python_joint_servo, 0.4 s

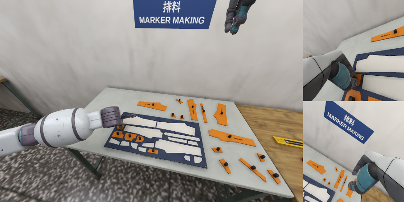R joints 123 38 -48 106 70 -115 54, 679 -158 580, 0 0 -100, 100 0 0, 13, tips 21 34 153, 23 82 155, 8 54 93. L joints 69 63 -61 129 24 -94 94, 611 313 42, 5 4 -100, -81 -58 -6, 1, tips 21 -42 153, 24 -71 155, 9 -55 81. Torso joints 438. Base. Camera 220 17 603, 76 15 -63, 20 -98 0
right.servo_j([2.143, 0.669, -0.841, 1.851, 1.229, -2.012, 0.948])
right.gripper.move(0.013)
right.move_thumb(0.021, 0.034, 0.153)
right.move_index(0.023, 0.082, 0.155)
right.move_middle(0.008, 0.054, 0.093)
left.servo_j([1.205, 1.102, -1.073, 2.255, 0.419, -1.642, 1.648])
left.gripper.move(0.001)
left.move_thumb(0.021, -0.042, 0.153)
left.move_index(0.024, -0.071, 0.155)
left.move_middle(0.009, -0.055, 0.081)
torso.move(0.438)
base.move(0.000, 0.000, 0.000)

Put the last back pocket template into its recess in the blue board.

right.move_index(0.023, 0.081, 0.155)
right.move_middle(0.008, 0.055, 0.093)
left.servo_j([1.205, 1.102, -1.072, 2.256, 0.420, -1.643, 1.647])
left.gripper.move(0.008)
left.move_thumb(0.021, -0.035, 0.154)
left.move_index(0.023, -0.078, 0.156)
left.move_middle(0.009, -0.055, 0.082)
